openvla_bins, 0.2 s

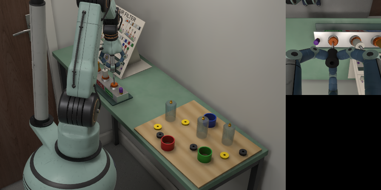R -132 -119 1854, 1 81 58, -8 -58 81, 20, tips 0 -20 132, 15 8 132, -16 8 132. Base. Camera 1991, -1 -81 -59

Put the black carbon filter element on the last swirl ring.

129 133 132 128 128 128 10 128 128 128 128 128 128 128 128 128 128 128 128
